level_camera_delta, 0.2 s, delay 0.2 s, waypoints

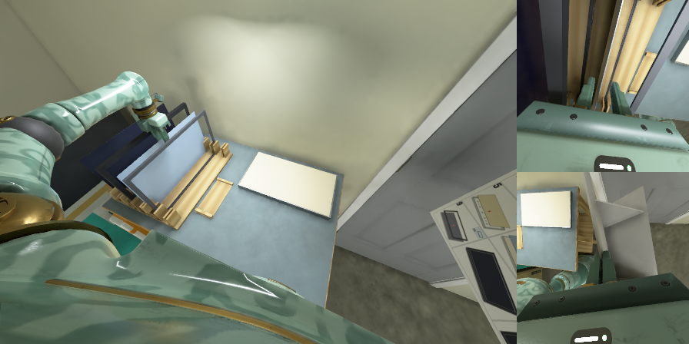R 544 222 35, -3 90 43, 99 9 -12, 3. L -375 455 526, 3 100 -1, 92 -3 -39, 29. Base. Head 22 51. Camera 680, 0 78 63, 100 0 0

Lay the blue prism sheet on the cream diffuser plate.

R500499499500500500497 L500497501500500500471 B500500500
